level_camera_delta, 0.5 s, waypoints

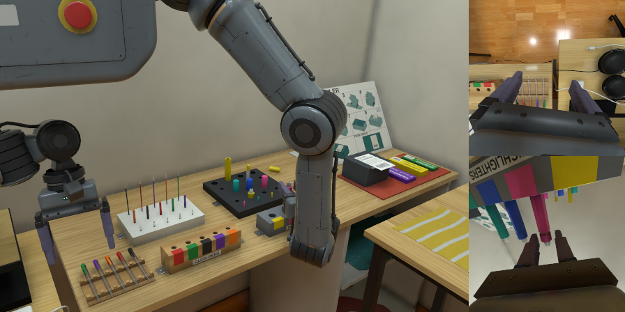R 162 501 936, -23 0 97, -97 0 -23, 33. L -275 454 588, 15 97 -19, -93 7 -37, 94. Base. Camera 624, 1 40 92, 100 -2 0

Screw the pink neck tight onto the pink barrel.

R500454500498499490500 B500500500
